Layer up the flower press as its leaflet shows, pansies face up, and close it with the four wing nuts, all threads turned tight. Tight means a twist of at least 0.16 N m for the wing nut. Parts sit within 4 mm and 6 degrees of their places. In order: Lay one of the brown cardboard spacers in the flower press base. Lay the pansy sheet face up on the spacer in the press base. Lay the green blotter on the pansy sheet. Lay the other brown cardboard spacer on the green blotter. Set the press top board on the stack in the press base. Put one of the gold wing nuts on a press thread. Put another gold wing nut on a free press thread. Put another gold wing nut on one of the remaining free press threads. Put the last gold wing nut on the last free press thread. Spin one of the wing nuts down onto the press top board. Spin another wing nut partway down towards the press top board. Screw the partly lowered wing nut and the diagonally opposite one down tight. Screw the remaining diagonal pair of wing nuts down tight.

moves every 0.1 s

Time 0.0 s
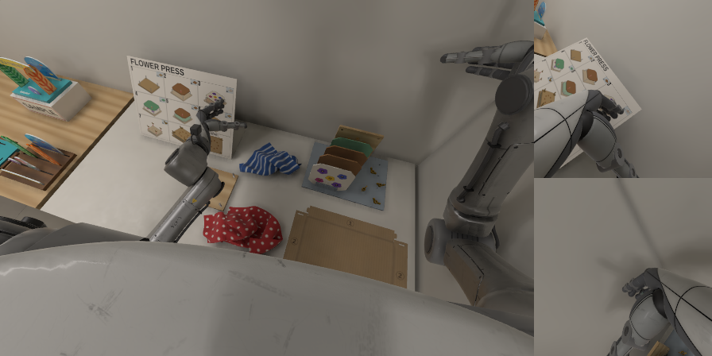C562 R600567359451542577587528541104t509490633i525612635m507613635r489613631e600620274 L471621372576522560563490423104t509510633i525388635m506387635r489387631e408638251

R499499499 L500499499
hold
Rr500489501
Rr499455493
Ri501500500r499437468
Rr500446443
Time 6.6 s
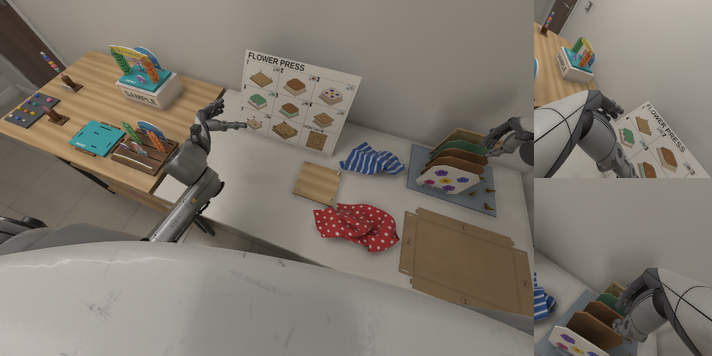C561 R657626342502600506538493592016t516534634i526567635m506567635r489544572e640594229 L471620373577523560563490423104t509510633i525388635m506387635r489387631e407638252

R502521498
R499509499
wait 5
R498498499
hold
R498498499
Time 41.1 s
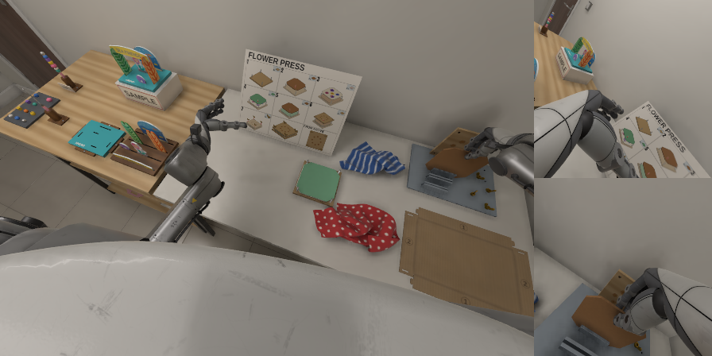C561 R665647353502600506539493592000t517543634i525559635m507559635r489544570e645583239 L471620373576523560563490423104t509510633i525388635m506387635r489387631e407637252

Rt502522491i498491496m499490495r500500497
R498497499t502520492i498490496r500500497
R498490499t502519492r500500497
R499482499t502519492r500500497
R499476499t502519492r500500497
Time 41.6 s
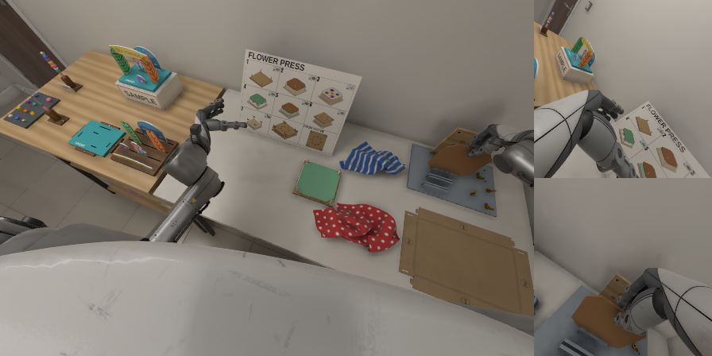C561 R665644353502600506539493592000t517544634i525559635m506559635r489544566e645582238 L471620372576523560563490423104t509510633i525388635m506387635r489387631e407637251

R498473499499502502500t501519492r500501497
R493476499497507507500t501519492r500501497
R486481498495513511500t501519492r500501497
R471486495493517516500t501519492
R457488492492519518500t501519492r500501498
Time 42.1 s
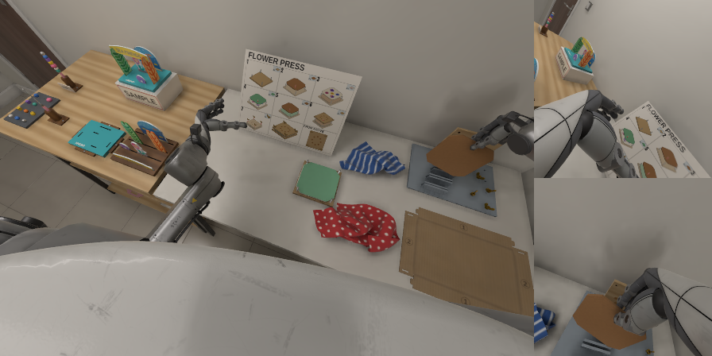C562 R656633351484599500557509582000t517544634i525559635m506558635r489545561e647576240 L471620372576523560563490423104t509510633i525388635m506387635r489387631e407637251

R447490490492519518500t501519492
R442494489492519518500t501519492r500502499
R440498489492518517500t501519492e495509508
R438502489492517517500t501519492e494512509
R438505489493517517500t501519492
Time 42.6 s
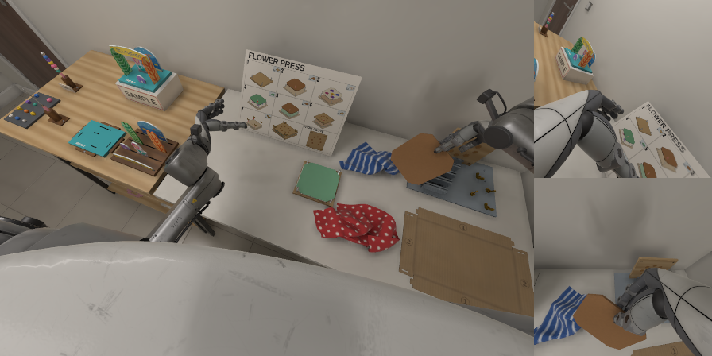C561 R628632346457590498572536559000t517544634i525559635m506558635r489547560e645581243 L471620373576523560563490423104t509510633i525388635m506387635r489387631e408638251

R438507489493517517500t501519492
R438510489492517517500t501519492
R438513490492517517500t501519492
R438516490493517517500t500519493
R440518490493517517500t500519493
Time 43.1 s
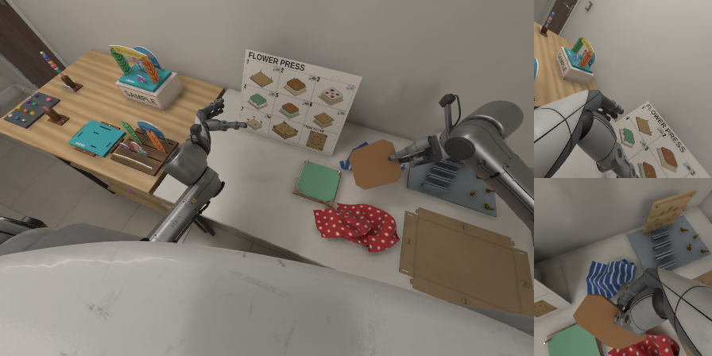C562 R592638341430571507570566527000t517544634i525559635m506558635r489547560e638595246 L471620372576523560563490423104t509510633i525388635m506387635r489387631e408638251

R442521490492518518500t500519493
R444523491492518518500t500519492
R449526492493518518500t500519492
R455527493493518518500t500519492
R465526493493517516500t500519492
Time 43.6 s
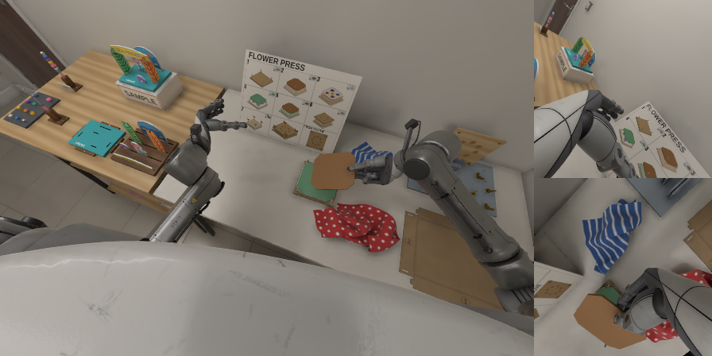C561 R565650338416548525548588495000t517544634i525559635m506558635r489547560e623614243 L471620372576523560563490423104t509510633i525388635m506387635r489387631e408638251

R476522494494514513500t500519492
R487516496496510509500t500519492
R494511498498506505500t500519492
R498506499t500519492m500491496
Rt500519492
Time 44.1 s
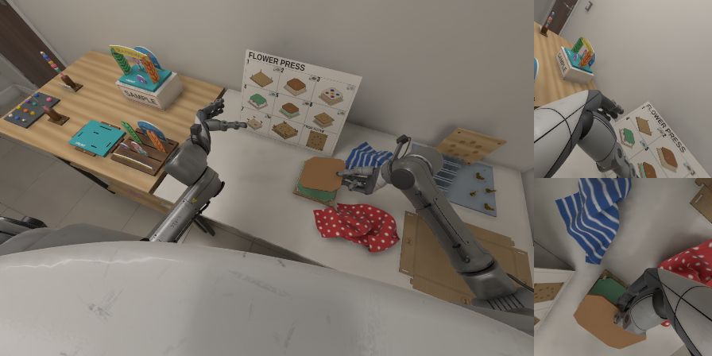C561 R560657338415539534536592485000t517544634i525559635m506558635r489547560e616622238 L471620373576523560563490423104t509510633i525388635m506387635r489387631e408638252

R500499499500500500500t499519493
Rt499519493
R499500499t499519493
R498505499502499499500t499519492
R497510500504498498500t499519492
